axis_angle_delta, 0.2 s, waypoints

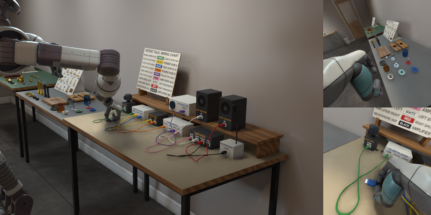R 715 30 801, -8 24 -97, 99 8 -7, 3, tips 24 41 134, 27 73 136, 9 54 86. L 569 513 1036, 25 0 -97, 0 -100 0, 11, tips 24 -36 133, 26 -80 135, 8 -54 93. Base. Camera -507 -2199 1571, 57 78 -26, 81 -59 0

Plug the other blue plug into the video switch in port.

right position: 0.1 -0.1 1.4; rotation: -0.19 0.19 -0.96 0.3; gripper: 0.0; thumb: 0.5 2.9 -1.7; index: 0.6 -2.6 -1.8; middle: 0.0 0.0 -0.3
left position: 0.0 0.0 0.0; thumb: 0.0 0.0 0.0; index: 0.0 0.0 0.1; middle: 0.0 0.0 0.0
base: 0.0 0.0 0.0
